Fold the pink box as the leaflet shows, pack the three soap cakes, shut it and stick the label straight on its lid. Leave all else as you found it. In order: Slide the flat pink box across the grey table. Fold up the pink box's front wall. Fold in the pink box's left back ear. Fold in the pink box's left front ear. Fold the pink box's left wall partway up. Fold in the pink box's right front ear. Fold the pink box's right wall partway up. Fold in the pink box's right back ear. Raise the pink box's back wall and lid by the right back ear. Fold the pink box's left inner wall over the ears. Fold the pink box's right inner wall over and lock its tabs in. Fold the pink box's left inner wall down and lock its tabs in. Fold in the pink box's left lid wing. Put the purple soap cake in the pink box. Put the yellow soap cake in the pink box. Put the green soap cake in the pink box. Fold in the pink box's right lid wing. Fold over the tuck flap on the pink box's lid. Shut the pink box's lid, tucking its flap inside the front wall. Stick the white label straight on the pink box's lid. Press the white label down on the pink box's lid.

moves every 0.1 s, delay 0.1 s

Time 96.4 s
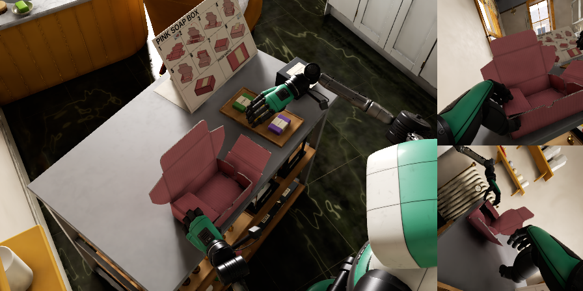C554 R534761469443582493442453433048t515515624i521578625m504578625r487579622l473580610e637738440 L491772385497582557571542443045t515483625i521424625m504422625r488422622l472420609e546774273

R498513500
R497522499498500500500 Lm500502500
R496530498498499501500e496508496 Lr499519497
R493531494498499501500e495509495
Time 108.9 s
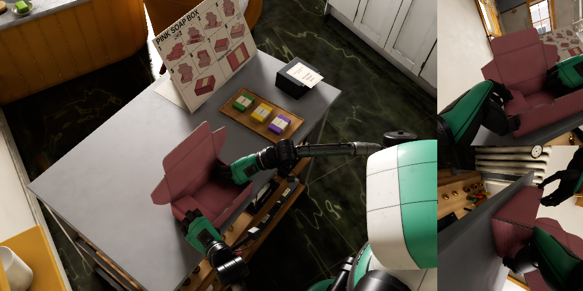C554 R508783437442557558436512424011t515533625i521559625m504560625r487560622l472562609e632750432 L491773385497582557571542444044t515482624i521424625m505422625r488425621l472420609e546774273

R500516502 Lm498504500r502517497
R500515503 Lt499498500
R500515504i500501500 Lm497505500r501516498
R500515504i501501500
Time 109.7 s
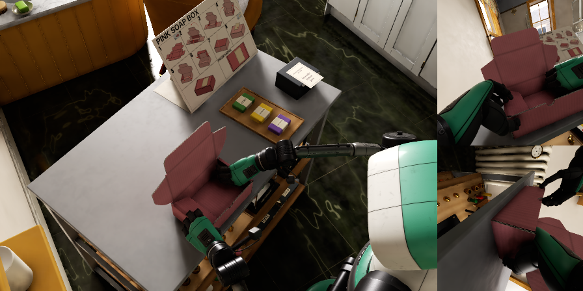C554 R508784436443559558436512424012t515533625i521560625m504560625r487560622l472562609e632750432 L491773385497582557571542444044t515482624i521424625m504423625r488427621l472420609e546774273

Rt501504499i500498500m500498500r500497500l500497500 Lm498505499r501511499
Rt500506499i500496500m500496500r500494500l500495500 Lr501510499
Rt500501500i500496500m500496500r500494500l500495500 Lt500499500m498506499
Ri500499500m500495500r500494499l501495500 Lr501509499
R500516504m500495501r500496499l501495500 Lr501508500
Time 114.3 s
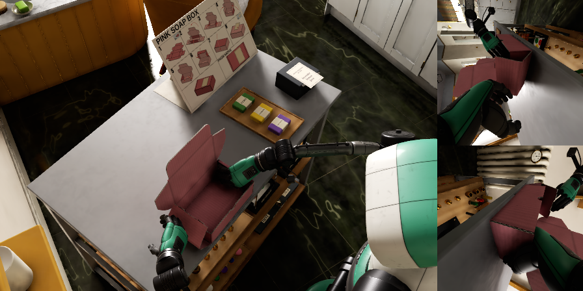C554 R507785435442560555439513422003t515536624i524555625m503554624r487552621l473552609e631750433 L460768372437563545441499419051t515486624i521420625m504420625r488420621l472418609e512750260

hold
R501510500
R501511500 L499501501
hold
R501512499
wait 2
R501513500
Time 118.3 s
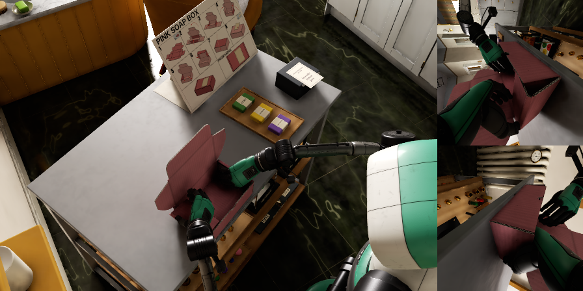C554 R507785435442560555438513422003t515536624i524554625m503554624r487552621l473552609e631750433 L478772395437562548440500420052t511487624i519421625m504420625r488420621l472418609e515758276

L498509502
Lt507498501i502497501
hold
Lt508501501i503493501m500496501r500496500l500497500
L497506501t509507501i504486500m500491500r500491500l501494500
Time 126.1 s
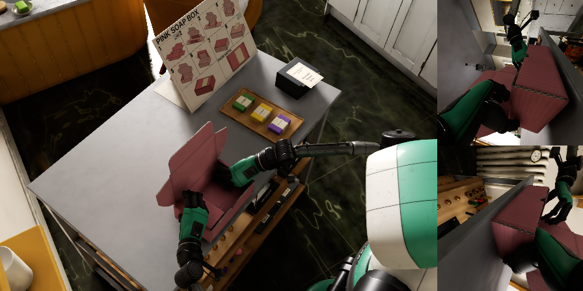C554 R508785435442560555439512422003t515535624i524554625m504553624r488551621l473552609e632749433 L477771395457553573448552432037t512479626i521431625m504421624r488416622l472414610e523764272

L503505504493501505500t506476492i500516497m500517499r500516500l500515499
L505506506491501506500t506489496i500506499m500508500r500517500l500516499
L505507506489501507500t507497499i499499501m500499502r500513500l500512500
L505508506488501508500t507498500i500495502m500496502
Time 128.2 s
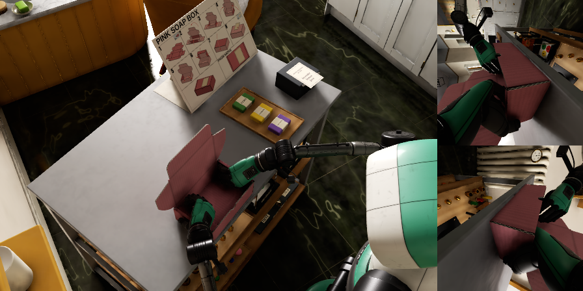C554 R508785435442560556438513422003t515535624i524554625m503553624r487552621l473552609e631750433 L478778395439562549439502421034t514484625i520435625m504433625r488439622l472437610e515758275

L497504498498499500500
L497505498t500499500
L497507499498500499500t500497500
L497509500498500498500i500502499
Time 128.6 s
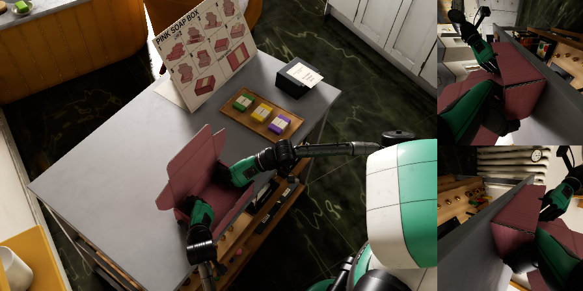C554 R507785435442560556438513422003t515535624i524554625m503553624r487552621l473552609e631750433 L478779394438563547440501420034t514483625i520435625m504433625r488439622l472437610e515758275

L498509500498500498500
L498509500
L498508500499500498500
L498506500
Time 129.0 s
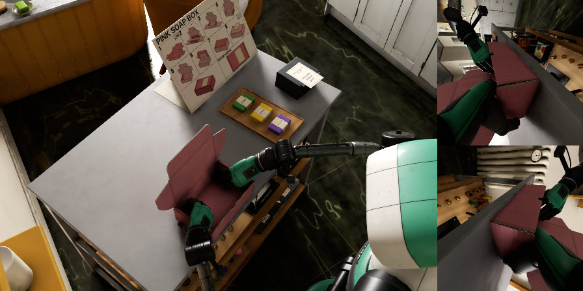C554 R507785435442560556438513422003t515535624i524554625m503553624r487552621l473552609e631750433 L477782394440565546440500420031t514481625i520435625m504433625r488439622l472437610e515758275

hold
L499502501499500500500
hold
Li501502500
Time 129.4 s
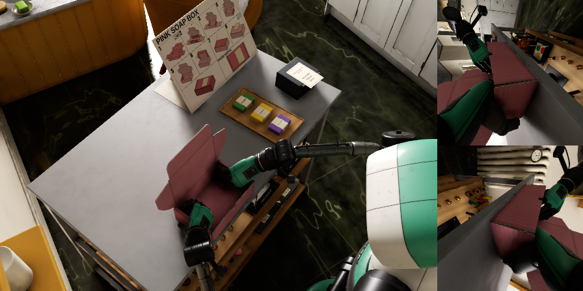C554 R507785435442560556438513422003t515535624i524554625m503553624r487552621l473552609e631750433 L477783394440567545440500420031t514481625i520435625m504433625r488439622l472437610e515758276

L498501500t501492500i501498501m500504501r500506500l500506500
L497501500501500499500i501497501
L497502499502500498500t501492500r500506500l501506500
L497502499503500498500t500493500m500505500r500506500l501506500
L497501498503500498500t500494500m500501500r500501499
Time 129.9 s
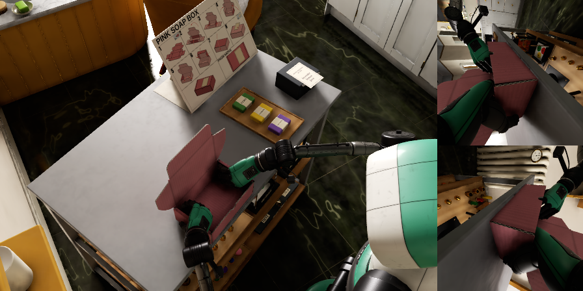C554 R507785435442560556438513422003t515535624i524554625m503553624r487552621l473552609e631750433 L477783393442566547440503420023t515473625i521432626m504437626r487443623l472443610e515758275

L496501498503500497500t500493498i500504499m500503499r500498499l500498500
L496501499503500497500t502480493i499512497m500506497r501499498l500493499
L497501499502500497500t504469486i499518494m500511495r501502498l500494499
L497500499502500497500t505466484i499519493m500513494r501506497
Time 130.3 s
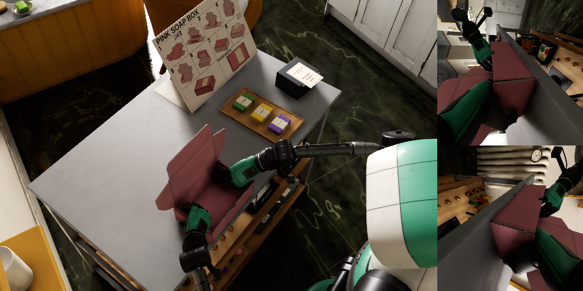C554 R507785435442560556438513422003t515535624i524554625m503553624r487552621l473552609e631750433 L476783393444566550440508421016t515467624i521435625m504437626r487440622l473441609e515758273

L497499500502500497500i499519493m501514494r501509496
L498499500502500497500i499516494r501509496l500501500
L499499501502500498500t504470485i500509497r501509497
Li500509497m500509496l500503500
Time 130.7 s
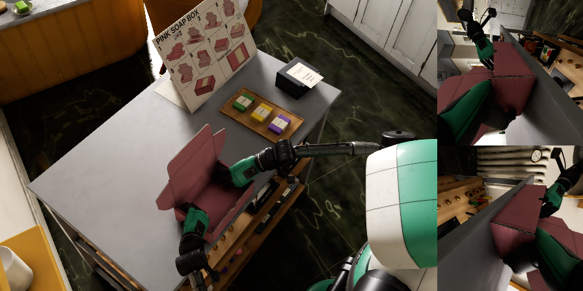C554 R507785435442560555438512422003t515535624i524554625m503553624r487552621l473552609e632750433 L476783392446567551440512421004t515463622i520444622m505443624r488441621l473439609e515758272

L499500500501499499500
Ll500504499
hold
Lr501510496
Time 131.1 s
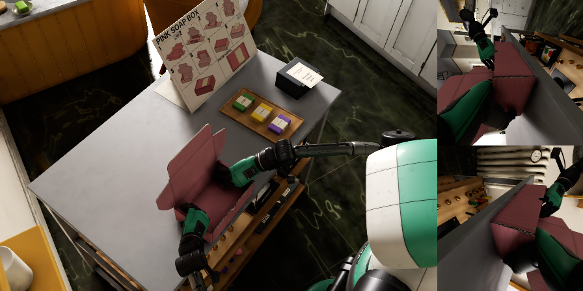C554 R507785435442560555438512422003t515535624i524554625m503553624r487552621l473552609e632750433 L476783392447567552440513421004t515463623i521444623m504443624r488441622l473439609e515758272

Lt502484494i500504498m500505498r500505498l500502500
Lt500499500i500500501m500500501r500500501l500500501
L499501501500500501500t500499500i500501500m500501500r501500500
L499502501498500506500t500499500i500501500m500501500r500501500
L499504501496499511500t500498499m500501499r500501499
L500505501495499513500l500500499
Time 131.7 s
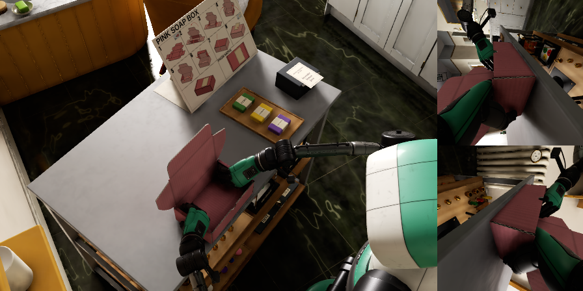C554 R507785435442560555438512422003t515535624i524554625m503553624r487552621l473552609e631750433 L476783392443565550439507421007t515464623i521443624m504442625r488441622l473439610e515758272

L500505500495500513500
L500506500495500513500t500497499i499502499
L500507500496500510500t500501501i499499501r500503500l500503500
L500508500498500506500t500497500i499502500r500504500l500504500
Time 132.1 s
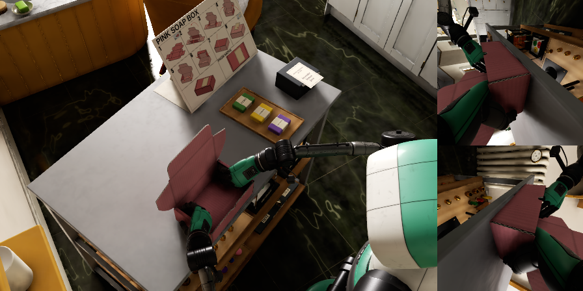C554 R507785435442560555438512422003t515535624i524554625m503553624r487552621l473552609e631750433 L475782392432557545440491421007t516464623i521441624m504442625r488441621l473439609e516759273

Lt500492498i500505499m500503499
Li500504498
Lt500495499i500503499l500502500
L499510500t500499500i500502500m500502500
L499513500i500501500m500501500
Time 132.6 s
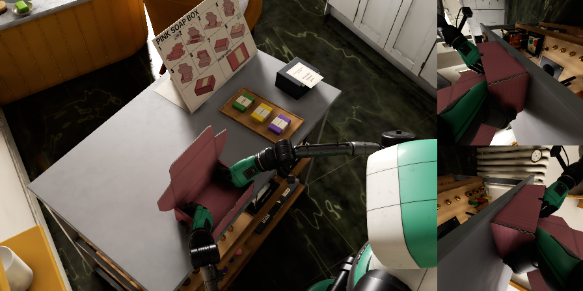C554 R507785435442560555438512422003t515535624i524554625m503553624r487552621l473552609e631750433 L475782392431557545440489421006t515462623i521441625m504442625r488444622l473443609e516759273

L499515500t500501500
L499516499
L499517499t500501500i500499500
hold
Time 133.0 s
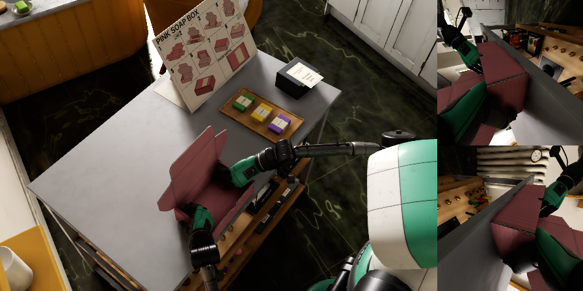C554 R507785435442560555438512422003t515535624i524554625m503553624r487552621l473552609e631750433 L476783392431557545440489421008t515465624i521441625m504442625r488445622l473444609e516759274

L498517499
L498517499
L498517499
hold
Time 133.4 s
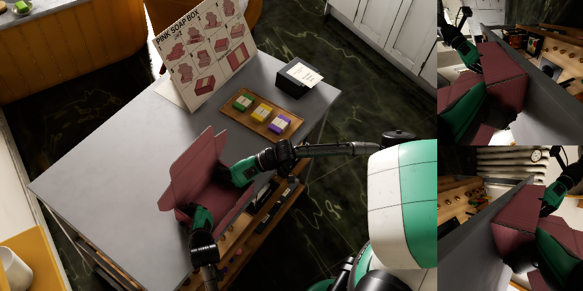C554 R508785435442560555438512422003t515535624i524554625m503553624r487552621l473552609e631750433 L476783392431558544440489421009t515465624i521440625m504443625r488445622l473444609e516759274

hold
L498515499501501504500t500502500i500499500m500498500r500498500l499498500
L498514499501501503500t500509501i500492501m500491501r500490501l499491501
L498511499501500502500t500516501i500485501m500483501r500482500l497482501
L499508499500500502500t500516500i500484500m500483500r500480500l500479500
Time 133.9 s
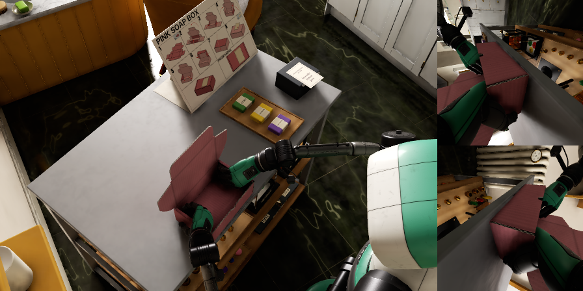C554 R507785435442560555438512422003t515535624i524554625m503553624r487552621l473552609e631750433 L476784392432560543440489421018t515470624i521436626m504438625r488439622l472439610e515759274

L500502498500500501500m500488500
L503493497r500493500l502492499
R501513500 L508474495501500500500m500498500
L512457492501500498500
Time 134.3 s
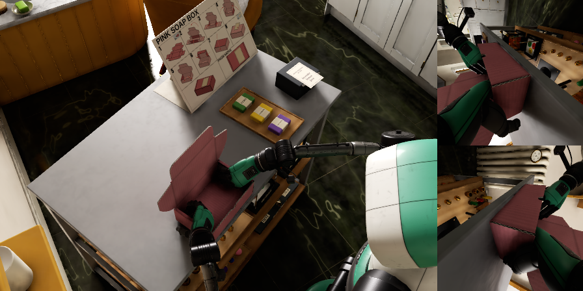C554 R507785435442560555438512422003t515535624i524554625m503553624r487552621l473552609e632750433 L478779390433561542440488421046t515483624i521422625m504423626r488422622l473420609e515758273

L508458490500496492500
L502470490500491484500
L496482490500486476500
L492490489500484471500
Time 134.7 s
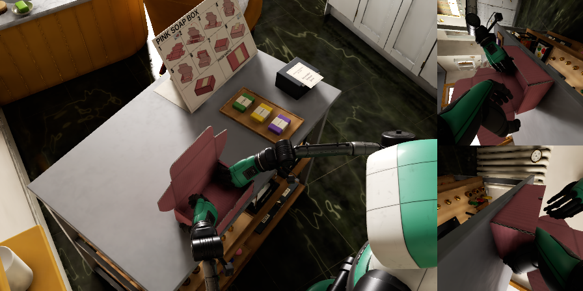C554 R507785435442560555438512422003t515535624i524554625m503553624r487552621l473552609e631750433 L480765385443574535449501414046t515484624i521422625m504423626r488422622l473420609e512755273

L490494489500483469500
L490495489499483469500
L490496488499482469500e500503508
L489496488500482470500
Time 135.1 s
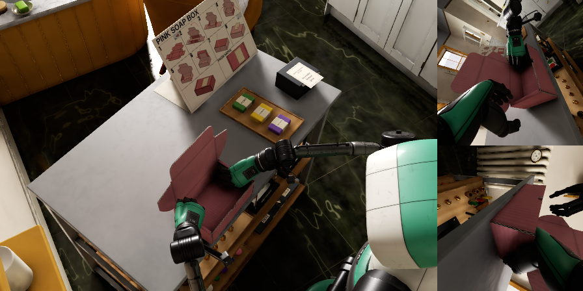C554 R507785435442560555438512422003t515535624i524554625m503553624r487552621l473552609e631750433 L478762379475594524477518404046t515484624i521422625m504422626r488422622l473420609e511755276

L490497488500483470500
L489496488499483470500
L489497487499483469500
L489498488500483469500
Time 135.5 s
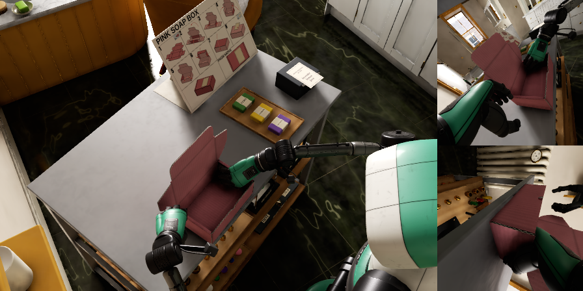C554 R507785435442560555438512422003t515535624i524554625m503553624r487552621l473552609e631750433 L475761373513596523512521403046t515484624i521422625m504422626r488422622l473420609e511756277

L486498491500483470500
L482498496499483470500
L475497506499483470500
L468497515500483470500
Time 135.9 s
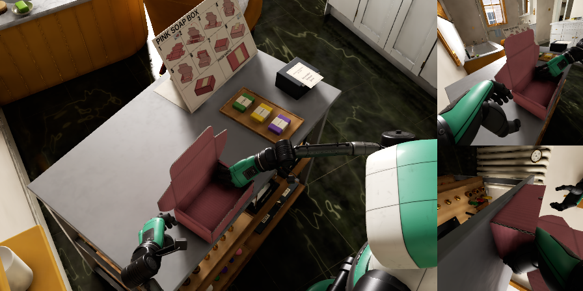C554 R507785435442560555438512422003t515535624i524554625m503553624r487552621l473552609e631750433 L469759372548582531543508410046t515484624i521422625m504422626r488422622l473420609e510755281

L465497518500482470500
L465497520500482471500
L464500527501483479500
L464503534503485488500
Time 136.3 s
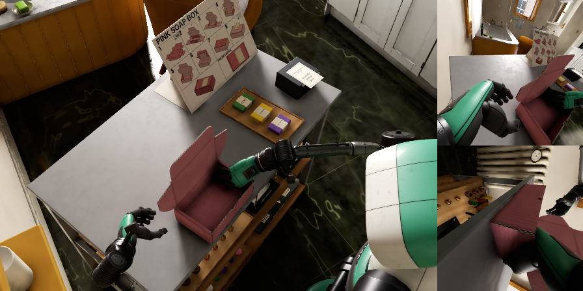C554 R507785435442560555438512422003t515535624i524554625m503553624r487552621l473552609e631750433 L456756381568557546563488423046t515484624i521422625m504422626r488422622l473420609e504749294

L469505534503487497500
L477505529502490503500
L487504517
hold
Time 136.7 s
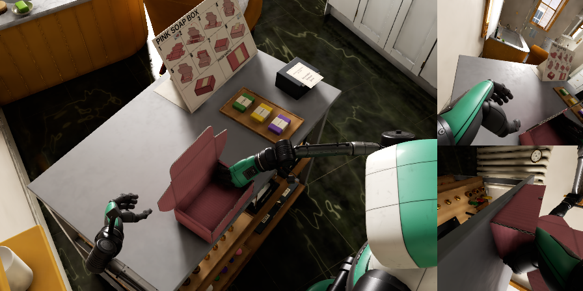C554 R507785435442560555438512422003t515535624i524554625m503553624r487552621l473552609e631750433 L446757392563553557572488432046t515484624i521422625m504422626r488422622l473420609e503745302

L498502502
hold
L500502502
L505502505500499501500
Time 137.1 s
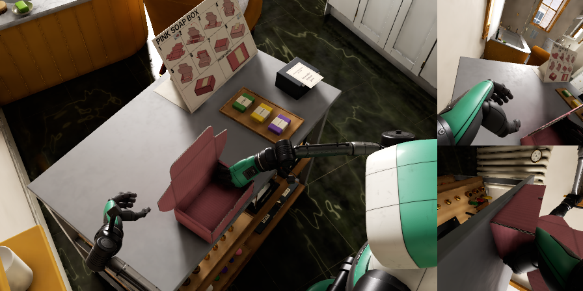C554 R507785435442560555438512422003t515535624i524554625m503553624r487552621l473552609e631750433 L446757393562554557573489432046t515484624i521422625m504422626r488422622l473420609e503744303

L511503508499499501500
L516504507498501500500
L519503503497503499500
L520504496497505497500
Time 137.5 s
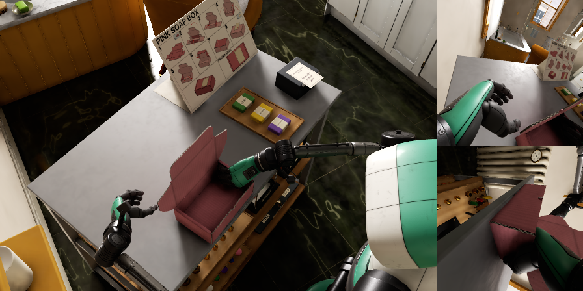C554 R507785435442560555438512422003t515535624i524554625m503553624r487552621l473552609e631750433 L452758395562556556572488432046t515484624i521422625m504422626r488422622l473420609e505747302

L521504491497506496500
L523504493498506496500t500501500
L524504497498505497500
L524503504t501503501
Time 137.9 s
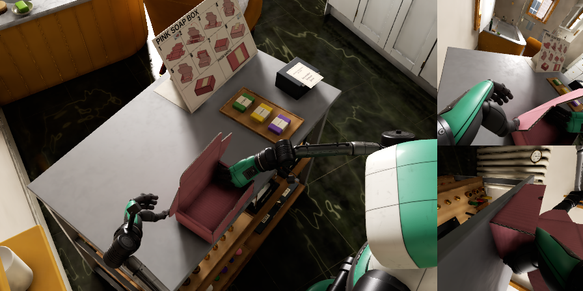C554 R507785435442560555439512422003t514536624i524554625m503554624r487552621l473552609e632750433 L461759391568554549566483427044t514482624i521422625m504422626r488422622l473420609e507751299

R501513500 L524503510t502504501
L520502517t502504501
L514499522t503504501
L506496526
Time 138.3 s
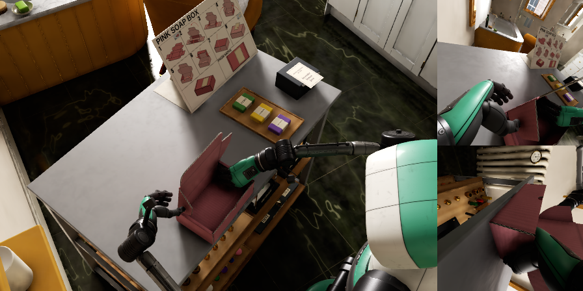C554 R507785435442560555439512422003t514536624i524554625m503553624r487552621l473552609e632750433 L471759397569554547565481426047t513485625i521422625m504422626r488422622l473420609e510755299

L500496528t503502500
L494497528
L490499527t504498500
L487502526501498501500t504496500
